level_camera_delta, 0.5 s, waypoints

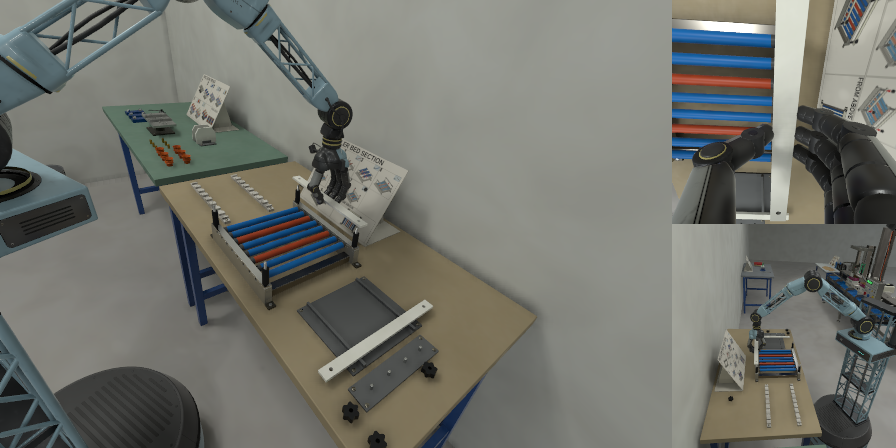R 21 506 967, 0 100 1, 78 -1 63, 24, tips 0 -25 175, 30 23 178, 0 23 178, -30 22 178. Base. Camera 1519, 6 53 84, 99 -10 0

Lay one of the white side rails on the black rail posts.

R497523498499500500485t500517494i500491497m500490497r500490497 B500500500
